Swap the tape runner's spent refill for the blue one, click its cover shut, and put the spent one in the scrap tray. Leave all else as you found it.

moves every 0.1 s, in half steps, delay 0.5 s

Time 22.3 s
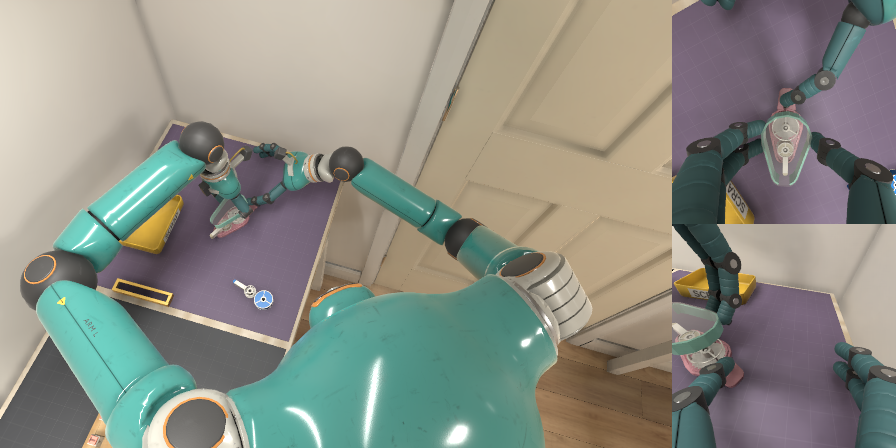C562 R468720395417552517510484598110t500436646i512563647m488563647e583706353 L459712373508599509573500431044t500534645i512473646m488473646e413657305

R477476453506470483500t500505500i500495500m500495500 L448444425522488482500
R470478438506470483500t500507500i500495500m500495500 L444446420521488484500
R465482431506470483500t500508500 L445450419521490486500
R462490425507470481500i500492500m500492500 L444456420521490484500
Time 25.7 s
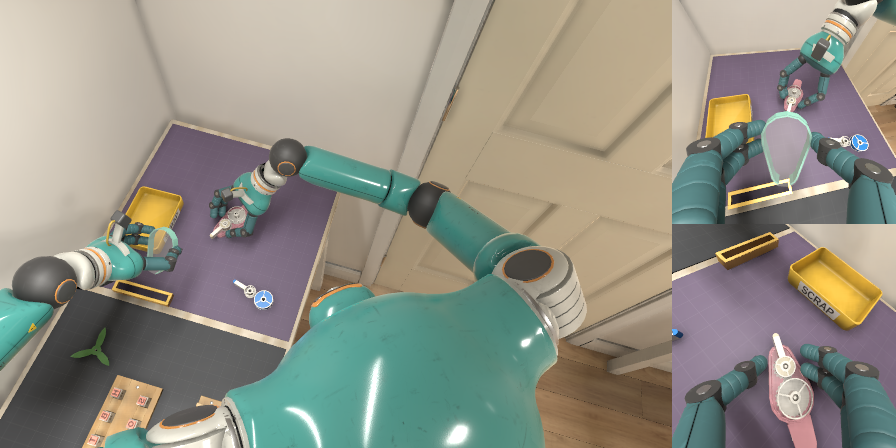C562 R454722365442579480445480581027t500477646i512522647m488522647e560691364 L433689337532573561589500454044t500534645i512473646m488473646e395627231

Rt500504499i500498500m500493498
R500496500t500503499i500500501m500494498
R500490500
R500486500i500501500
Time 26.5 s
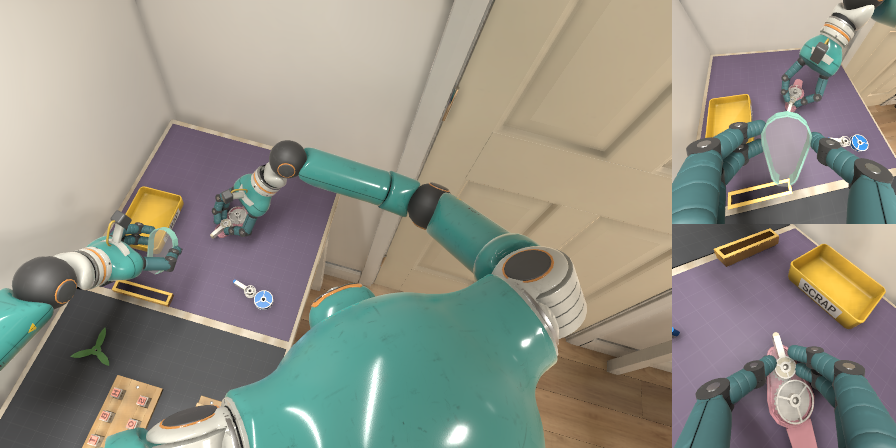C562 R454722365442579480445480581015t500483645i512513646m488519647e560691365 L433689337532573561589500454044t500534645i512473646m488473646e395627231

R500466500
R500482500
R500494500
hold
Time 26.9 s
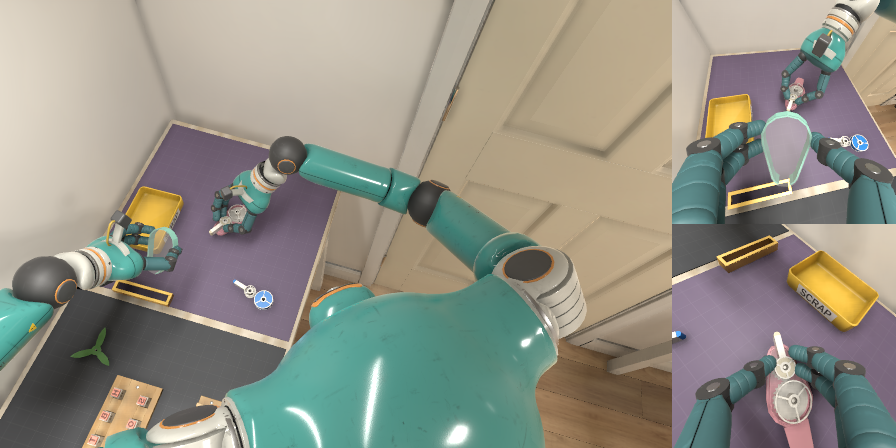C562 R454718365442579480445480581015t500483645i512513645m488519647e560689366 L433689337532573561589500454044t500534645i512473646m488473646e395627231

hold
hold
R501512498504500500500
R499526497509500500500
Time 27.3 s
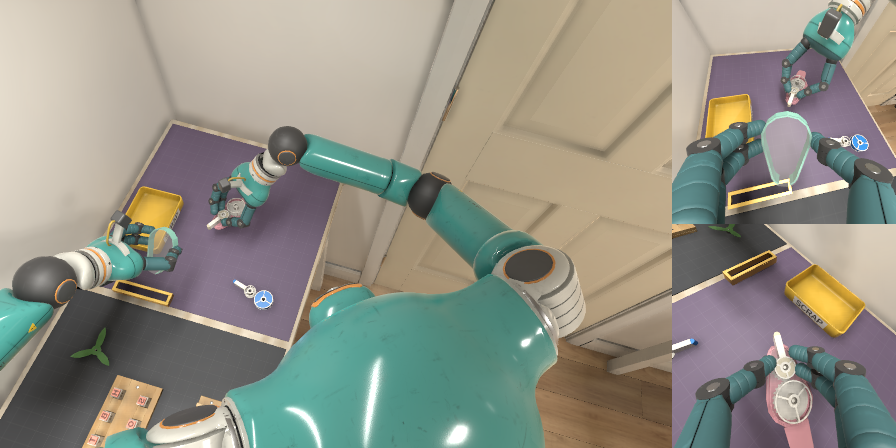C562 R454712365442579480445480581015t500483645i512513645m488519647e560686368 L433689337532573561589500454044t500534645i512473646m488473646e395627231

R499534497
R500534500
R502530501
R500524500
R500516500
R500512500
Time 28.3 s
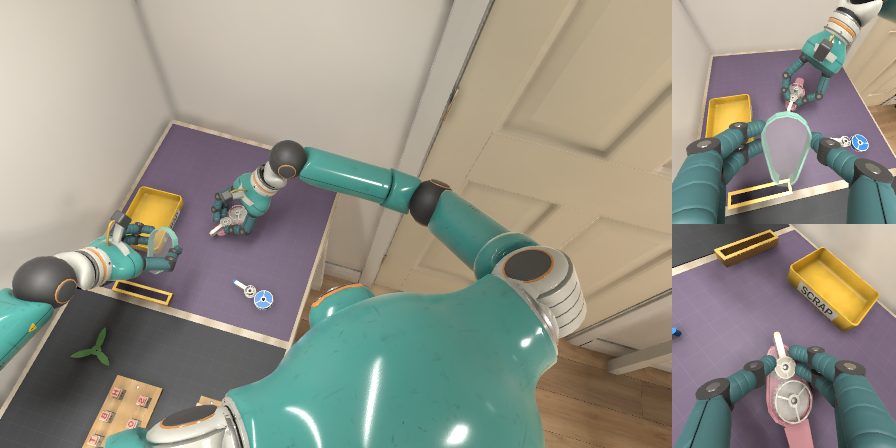C562 R454722365442579483445477580015t500483645i512513645m488519647e561690365 L433689337532573561589500454044t500534645i512473646m488473646e395627231

hold
hold
hold
R498498499t500501500m500497499
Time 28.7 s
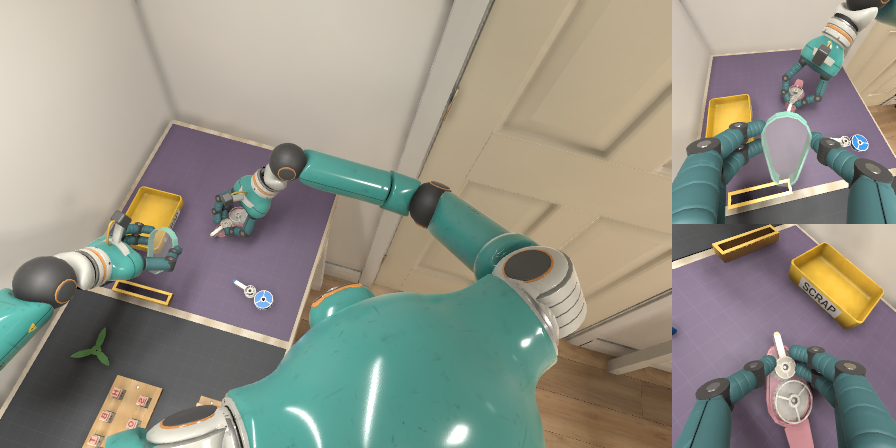C562 R454723365442579483445477580015t500483645i512513645m488518647e561691365 L433689337532573561589500454044t500534645i512473646m488473646e395627231

R498496499502500501500t500501500m500500501
R498488499t500499500i500502500m500502500
R504478502498504499500t500497500i500503500m500503500
R509474509494512499500t500496500i500505500m500504499
R518478518492520498500t500492500i500510501m500507500
R525482526490526497500t500484500i500518501m500514500
R529484528490526497500t500478500i500524501m500521500
R520490519493522496500t500478500i500523500m500520499
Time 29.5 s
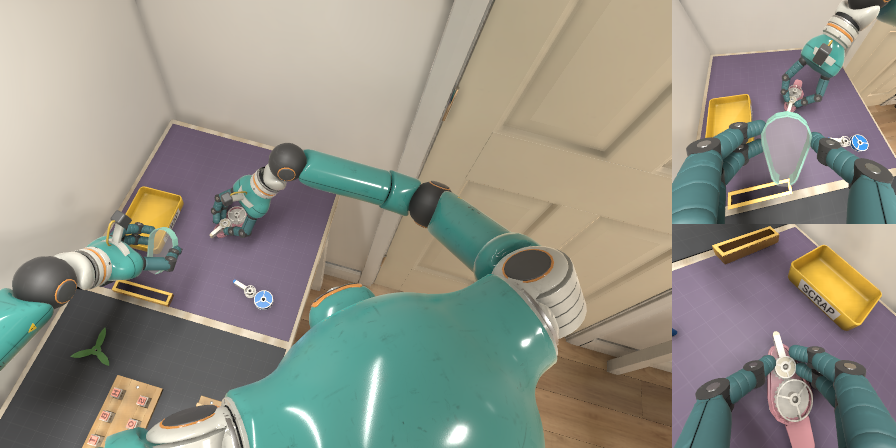C562 R454721364441579484445476580018t500482645i512514645m488520647e561690365 L433689337532573561589500454044t500534645i512473646m488473646e395627231

R509496509495514497500i500516500
R501500503496508498500
Rm500503500
R500502500
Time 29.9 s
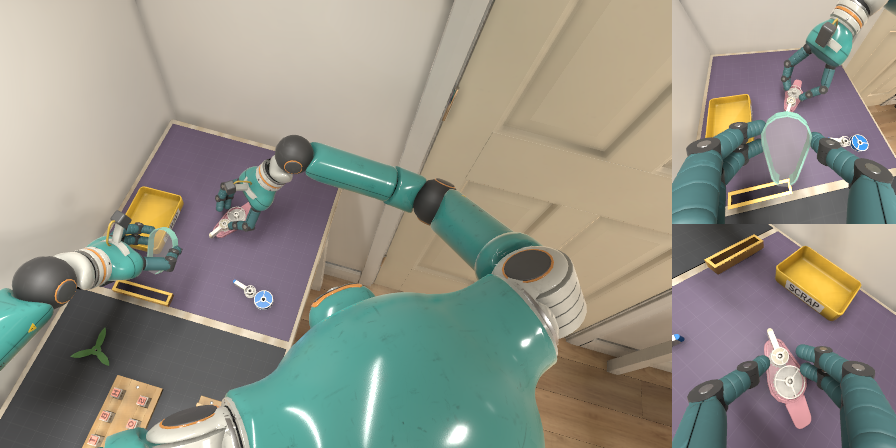C562 R458716369440579488458482589042t500470645i512527646m488530647e565690366 L433689337532573561589500454044t500534645i512473646m488473646e395627231

hold
hold
hold
R496510503500496500500t500510500i500492500m500491500
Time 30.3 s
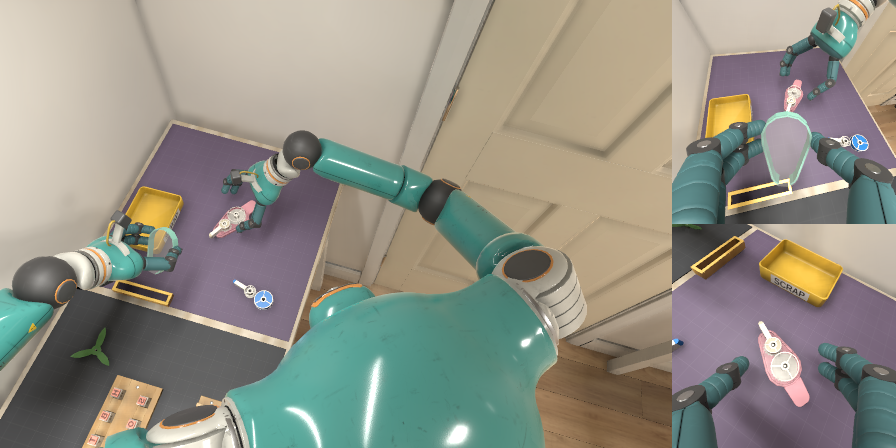C562 R460715371441580491467486593077t500452645i512547647m488547646e566690366 L433689337532573561589500454044t500534645i512473646m488473646e395627231

R494520504500494500500t500513500i500488500m500488500
R496526504t500512500i500488500m500488500
R497526501t500511500i500488500m500488500
R500522500t500511500i500488500m500488500
R501514498t500512500i500488500m500488500
R500508500t500512500i500488500m500488500
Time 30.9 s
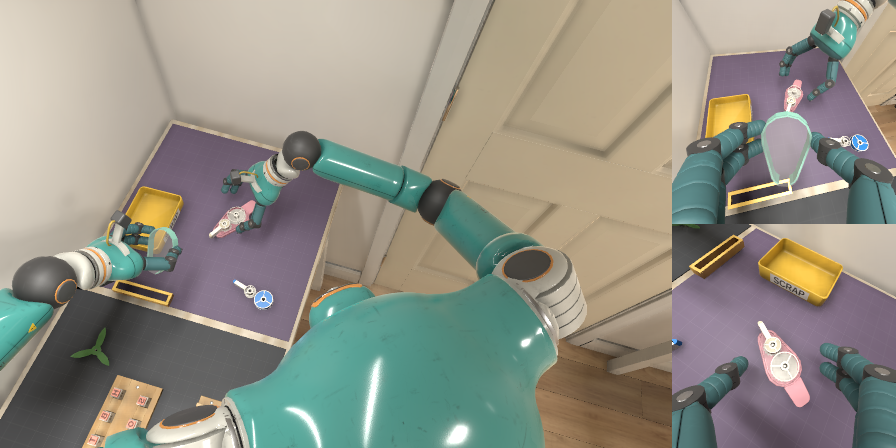C562 R459717371441580490465486593070t500456645i512543647m488543647e565691366 L433689337532573561589500454044t500534645i512473646m488473646e395627231

Rt500502499i500498499m500498499
Rt500505498i500498498m500496498
Rt500509497i500496498m500492497
Rt500509497m500491498
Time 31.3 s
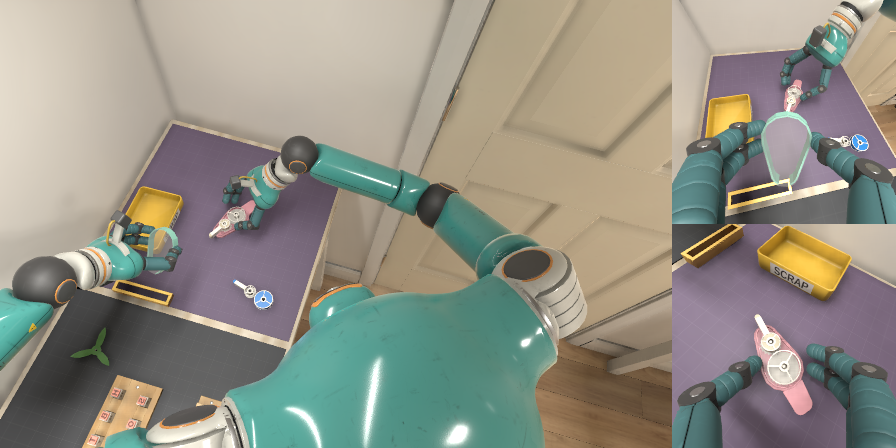C562 R459722371441580489464486592041t500471646i512529647m488529647e565692365 L433689337532573561589500454044t500534645i512473646m488473646e395627231

Rt500509497i500495499m500490498
R500494500m500489498
R500490500i500497500
R500486500t500508498m500487497
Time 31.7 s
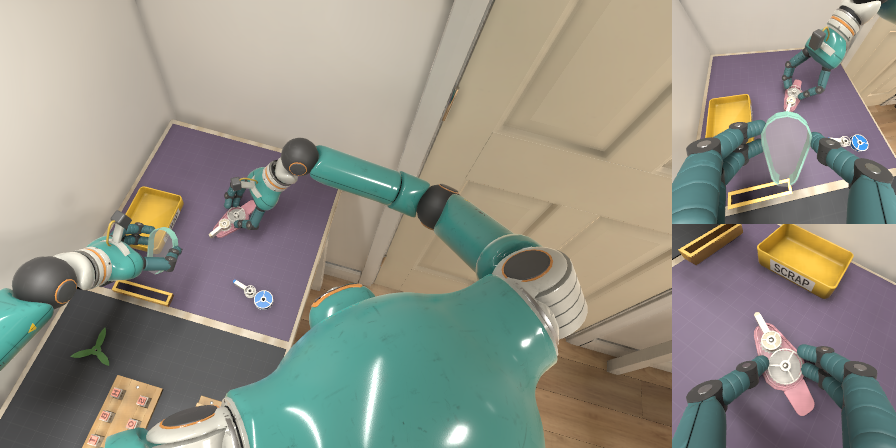C562 R459722371441580489464486592030t500476645i512521645m488526646e565692365 L433689337532573561589500454044t500534645i512473646m488473646e395627231

R500484500
R500474500
R500466500
R500464500
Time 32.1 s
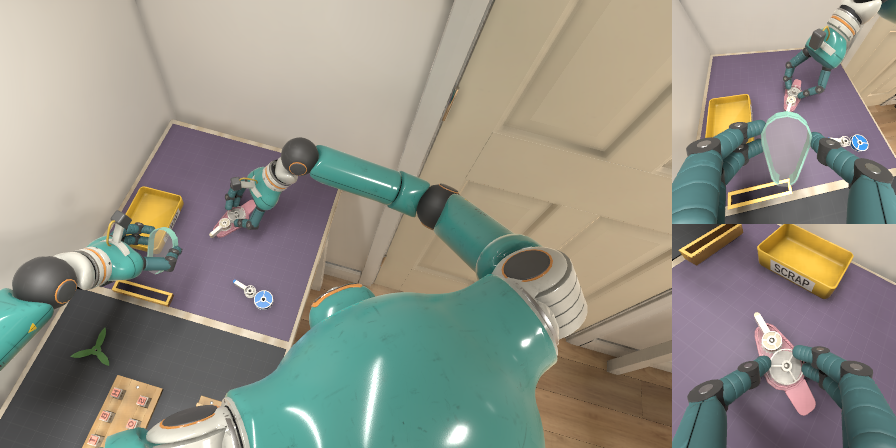C562 R459722371441580489464486592027t500478644i512516644m488527647e565692365 L433689337532573561589500454044t500534645i512473646m488473646e395627231

R500468500
R500480500
hold
hold
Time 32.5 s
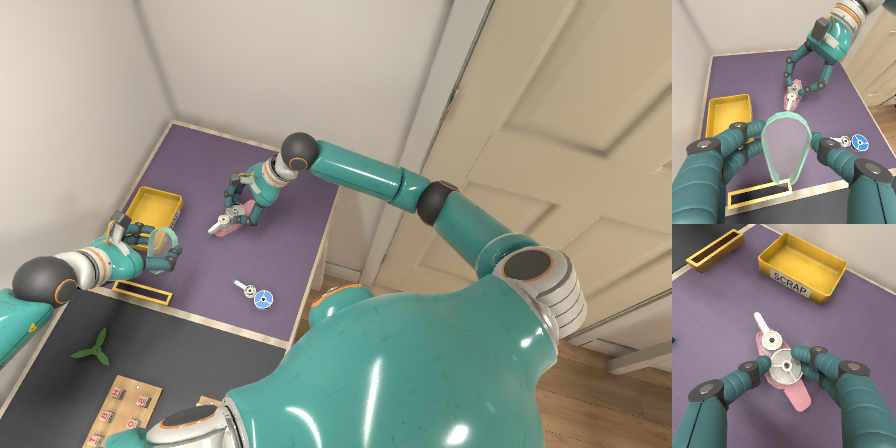C562 R459716371441580489464486592026t500478645i512515645m488527647e565690366 L433689337532573561589500454044t500534645i512473646m488473646e395627231

R489488499
R472474497
R442470496499498502500
R419476493
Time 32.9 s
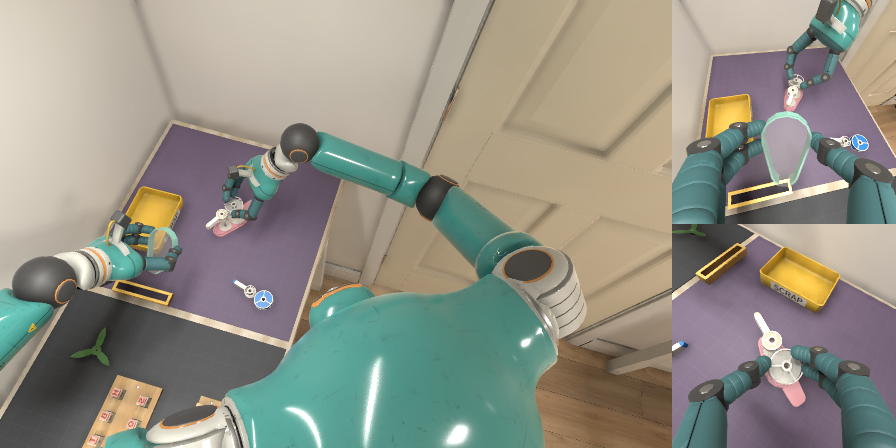C562 R459712371441580489464486592026t500478645i512515645m488527647e564688367 L433689337532573561589500454044t500534645i512473646m488473646e395627231

R405484493
R401492493
R399500492
R401508493
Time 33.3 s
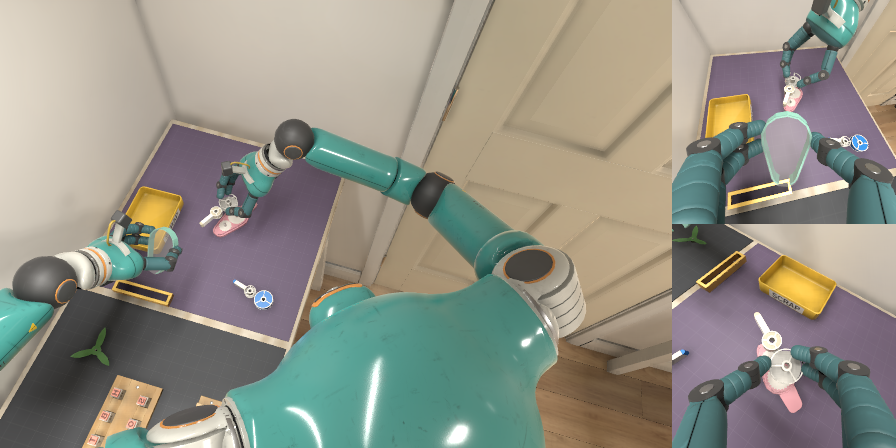C562 R453708371441580489464486592026t500478645i512515645m488527647e558685368 L433689337531573561589500454044t500534645i512473646m488473646e395627231

R404518495
R413524495
R436528495
R462530496m500486496
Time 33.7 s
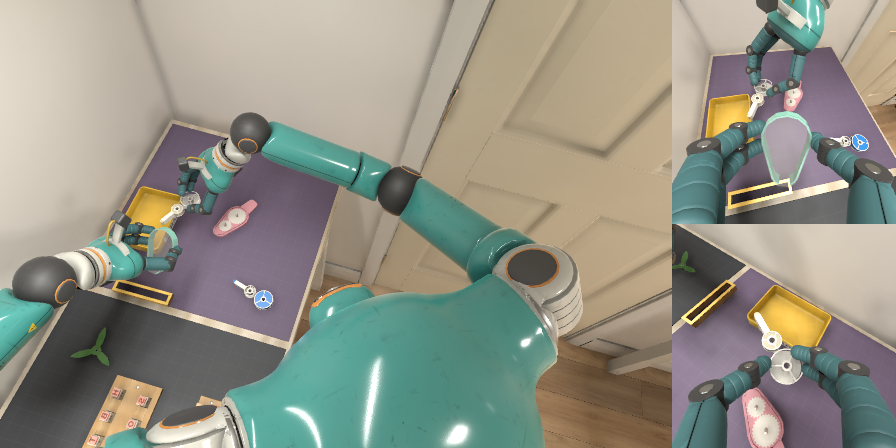C562 R432706369441580488463487592026t500478645i512515645m488527647e538677363 L433689337531573561589500454044t500534645i512473646m488473646e395627231

R484520501
hold
R499500502
hold
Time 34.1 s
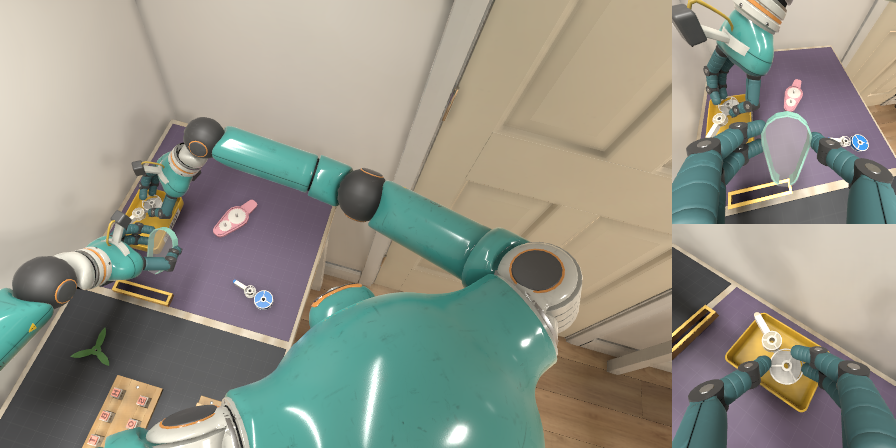C562 R414710368441580488463486592026t500478645i512515645m488527647e520667353 L433689337531573561589500454044t500534645i512473646m488473646e395627231

R500502500
R499510502500498500500
R501520503
R501528503498498499500
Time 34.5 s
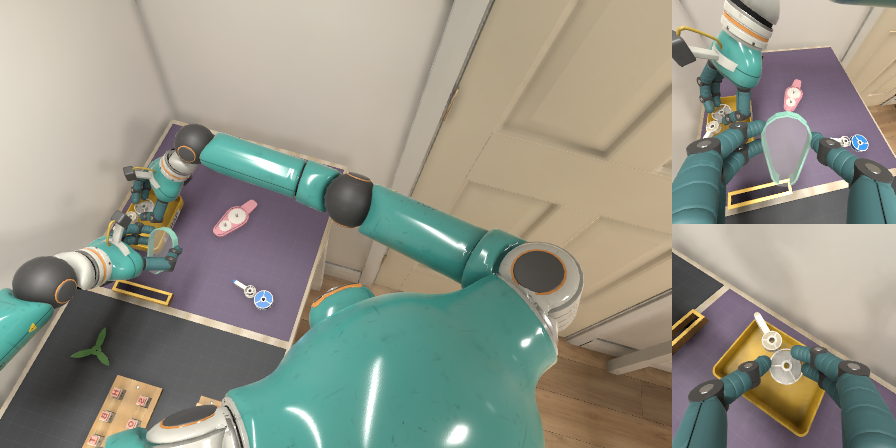C562 R412713368441580489464486592026t500478645i512515645m488526647e518666350 L433689337532573561589500454044t500534645i512473646m488473646e395627231

R501534503 Lt500464486i500531488m500532487
R500532500
R499526497
R500518500
R499512502
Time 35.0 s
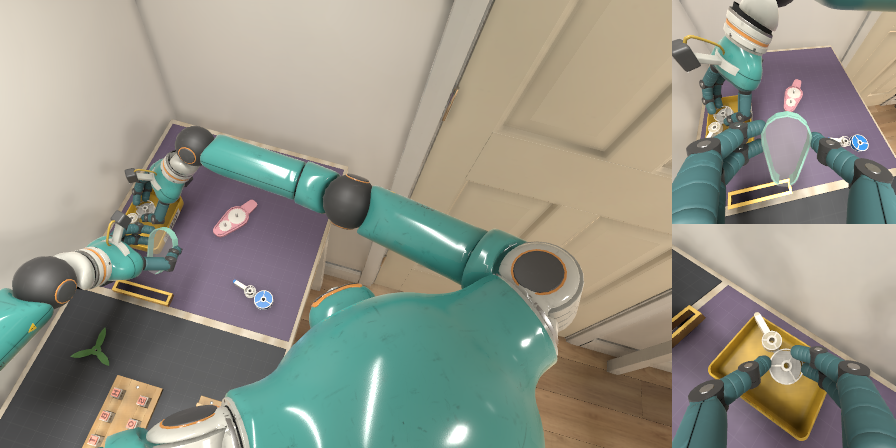C562 R412717369441580488462486592026t500478645i512515645m488526647e516665349 L433689337532573561589500454044t500534645i512473646m488473646e395627231

hold
hold
hold
R500504500t500505499m500492498
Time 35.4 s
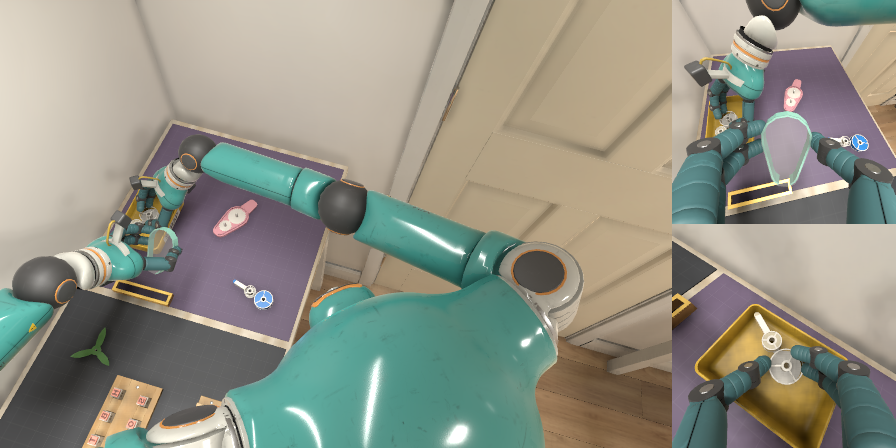C562 R412722368441580487462487592026t500478645i512515645m488526647e515665346 L433689337532573561589500454044t500534645i512473646m488473646e395627231

Rt500501500m500499500
R501490498t500499500i500501500m500501500
R502476501t500498500i500503500m500503500
R501464503t500496500i500505500m500503500
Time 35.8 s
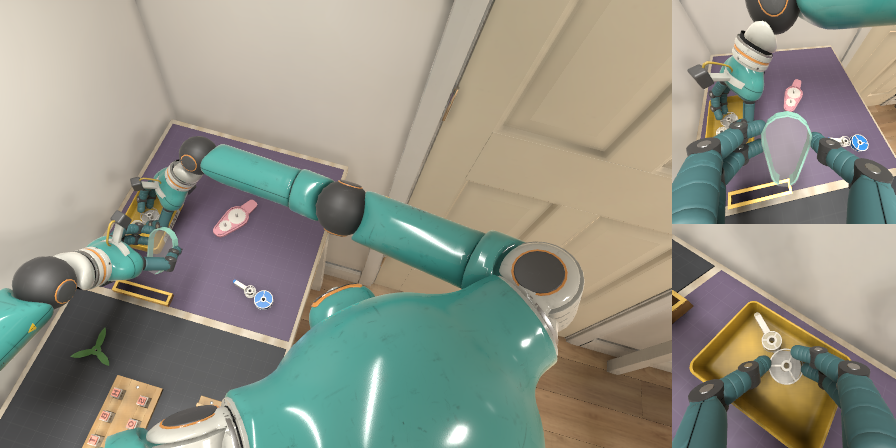C562 R412723369441580487462486592026t500477645i512515645m488526647e514665346 L433689337532573561589500454044t500534645i512473646m488473646e395627231

R500460500t500493500i500512501m500507500
R501464498t500492500i500513501m500505500
R501470498i500511501m500502500
R502484501i500507501
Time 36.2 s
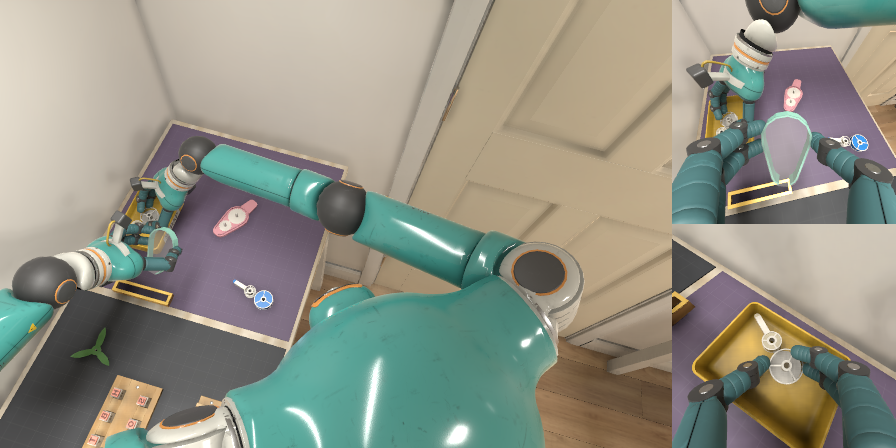C562 R412721369441580488462486592030t500476645i512516645m488528647e515665347 L433689337532573561589500454044t500534645i512473646m488473646e395627231

Rt500498500
hold
R498500499i500501500
hold
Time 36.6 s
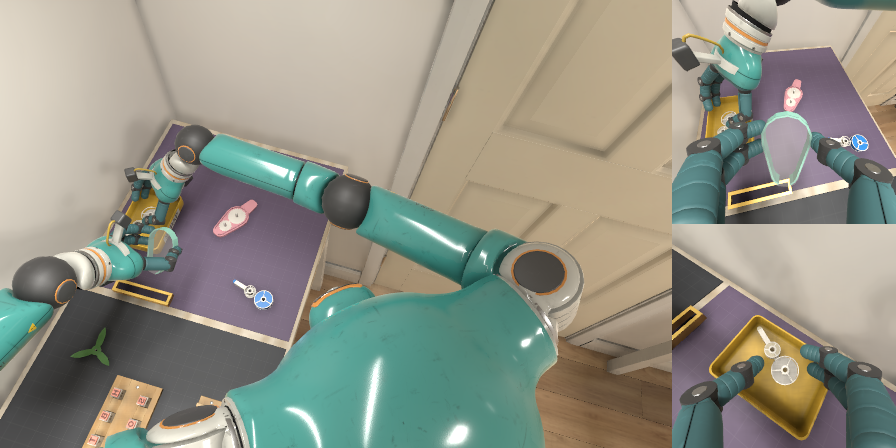C562 R412713368441580488462487592046t500468645i512529646m488533647e517665350 L433689337532573561589500454044t500534645i512473646m488473646e395627231

hold
R509484496501502498500t500496500i500505500m500504500e517508520
R520468487501506498500t500487500i500513500m500513500e535520533
R538466477501508498500t500486500i500514500m500514500e552536539
R553470466500508500500e560542537
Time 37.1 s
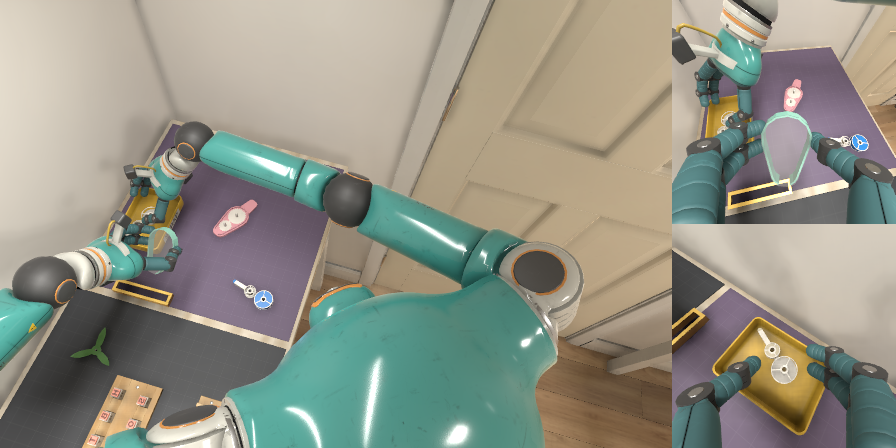C562 R412713368441580487462487592049t500466645i512532646m488533647e517664350 L433689337532573561589500454044t500534645i512473646m488473646e395627231

R564478458500508500500e564546534
R572482449501508498500
R582490443499508497500
R586492440499506497500
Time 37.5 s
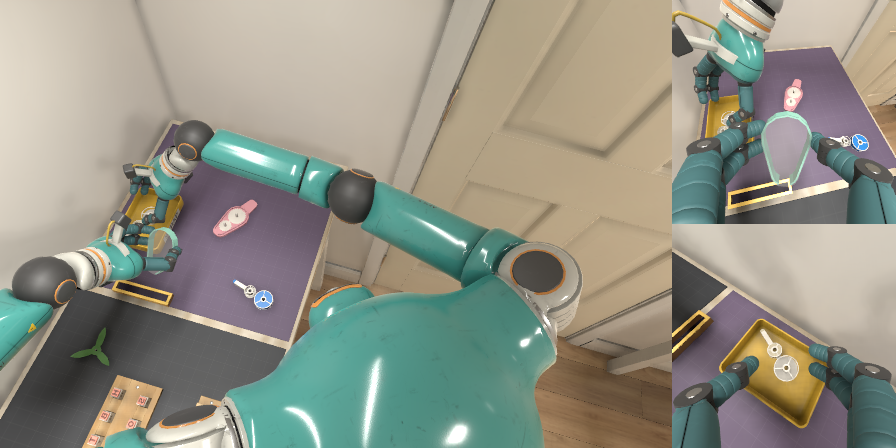C562 R415708367441580490465486593065t500458645i512540647m488540647e523669356 L433689337532573561589500454044t500534645i512473646m488473646e395627231

R587498438499506497500
R586504440499506497500
R586510440501506498500
R586514440501506498500
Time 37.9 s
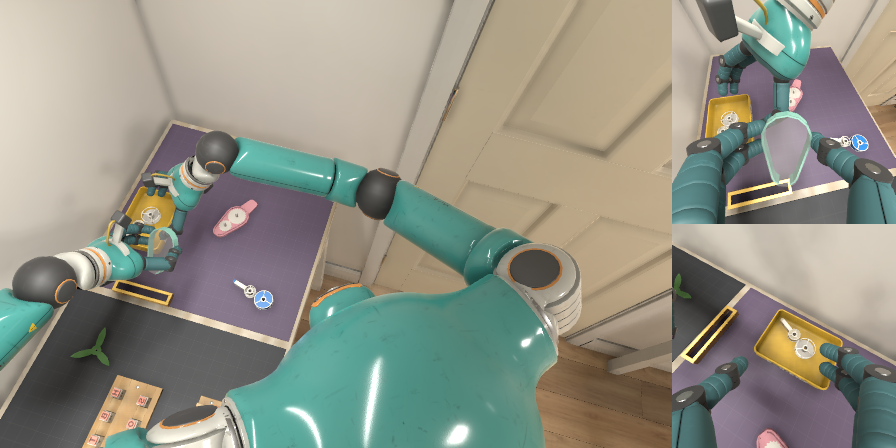C562 R429704357441581494471486595078t500452645i512547646m488547647e538679362 L433689337532573561589500454044t500534645i512473646m488473646e395627231

R583518441498506499500
R582524443499506497500e552536490
R581532445499508497500e550536485
R576540446499510497500e552540477
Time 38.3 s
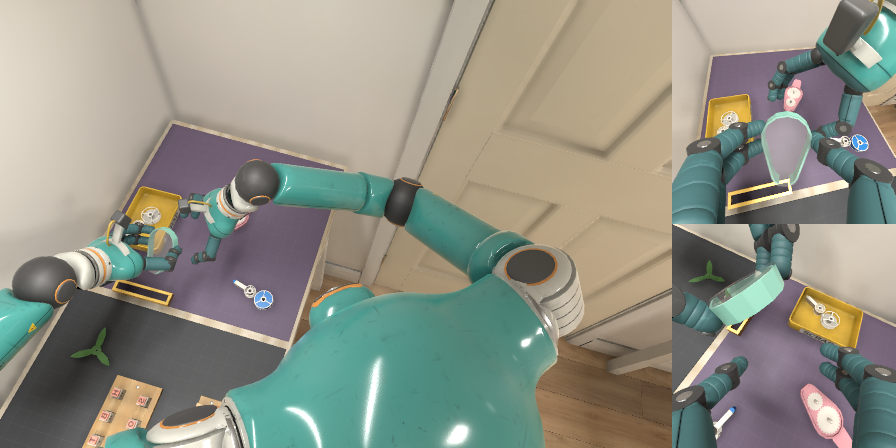C562 R448704344442581497476486596078t500451645i512547646m488547647e550689362 L433689337532573561589500454044t500534645i512473646m488473646e395627231

R564544453501510498500
R540540469501508498500
R521534486499506497500
R506518496
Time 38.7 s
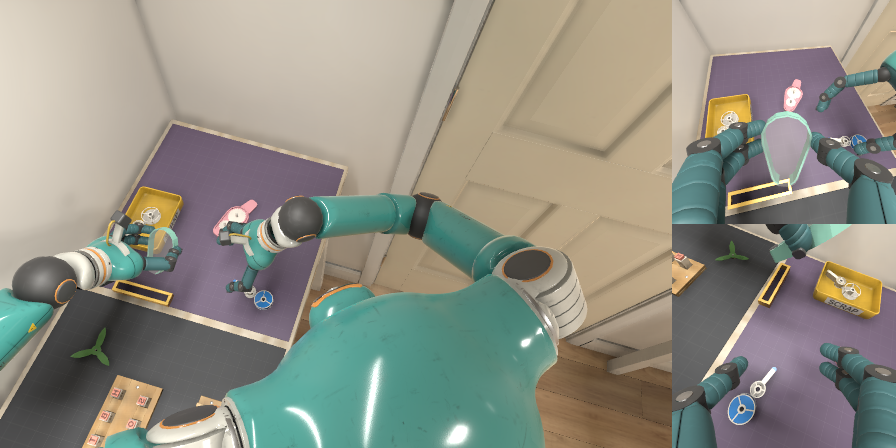C562 R466708332442581500481486597078t500451645i512547646m488547647e561697359 L433689337532573561589500454044t500534645i512473646m488473646e395627231

R502506501
R500502500
hold
hold
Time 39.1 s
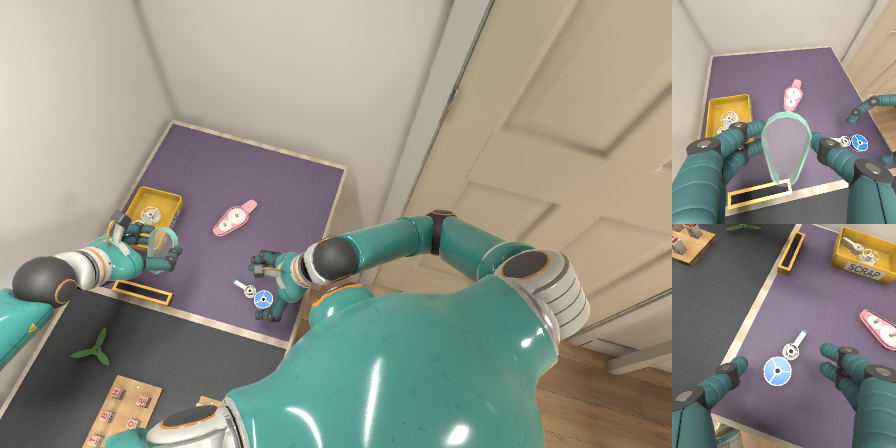C562 R478717323442582504488487598078t500451645i512547646m488547647e569704354 L433689337532573561589500454044t500534645i512473646m488473646e395627231

hold
R496504498t500508500i500493500m500494500
R496510496502498501500t500513500i500488500m500488500
R497518496t500512500i500488500m500488500
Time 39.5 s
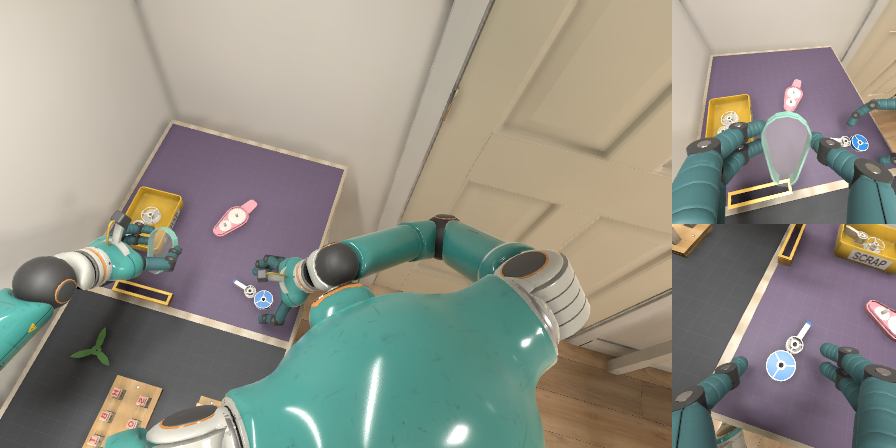C562 R478718323443582504488487598078t500451645i512547646m488547647e570704354 L433689337532573561589500454044t500534645i512473646m488473646e395627231

R501522498t500511500i500488500m500488500
R501522498t500511500i500488500m500488500
R500516500t500511500i500488500m500488500
R499508502t500512500i500488500m500487500
Rt500502500i500498500m500498500
